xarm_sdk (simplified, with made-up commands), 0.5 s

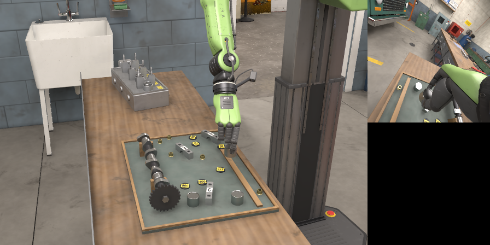R 370 -584 1003, 0 2 -100, 94 -35 0, 15, tips 15 26 124, 15 68 125, 6 44 63, -10 43 56. Base. Camera 1299 -1044 1562, -85 30 -43, 34 94 -1
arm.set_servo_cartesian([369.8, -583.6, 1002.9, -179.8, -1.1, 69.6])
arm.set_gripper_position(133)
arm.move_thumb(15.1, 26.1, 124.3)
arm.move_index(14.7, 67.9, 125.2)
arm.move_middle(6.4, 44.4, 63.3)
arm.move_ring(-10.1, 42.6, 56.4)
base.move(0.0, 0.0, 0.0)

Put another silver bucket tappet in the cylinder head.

arm.set_servo_cartesian([367.5, -638.3, 1020.6, -179.7, -0.3, 66.9])
arm.set_gripper_position(2)
arm.move_thumb(16.2, 42.4, 120.2)
arm.move_index(16.7, 51.8, 121.0)
arm.move_ring(-10.1, 42.6, 56.3)
